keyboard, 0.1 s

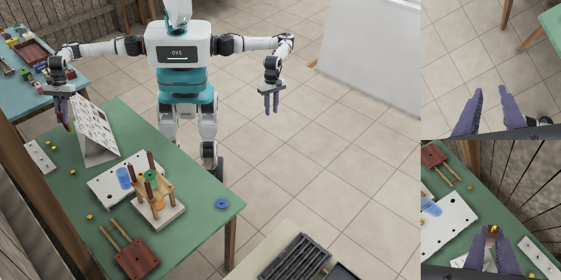R -704 1019 1139, -6 89 -45, -99 -1 12, 17. L 272 1104 1269, 7 98 -16, -92 0 -38, 32. Base. Camera 2112, -2 72 70, 100 3 0

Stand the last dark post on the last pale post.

R> d24 r5 s12 q3 x17
